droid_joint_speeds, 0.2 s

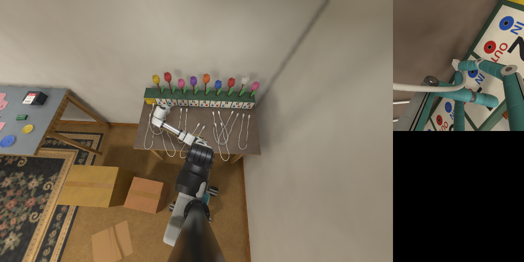R joints 3 25 12 94 -13 -84 64, 448 -676 891, 16 -62 -77, 19 -74 64, 34, tips 0 54 155, 8 1 197, -6 5 198. Torso joints 490. Base. Head -72 66. Camera -7 -67 1991, 12 -38 -92, -95 -31 0

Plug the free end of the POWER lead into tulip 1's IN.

[-0.05, -0.05, -0.01, 0.11, -0.02, -0.03, 0.01, 0.89, 0.000, 0.000, 0.000, 0.000, 0.000, 0.000, 0.000, 0.000, 0.000, 0.000, 0.000, 0.000, 0.00, 0.00, 0.00]
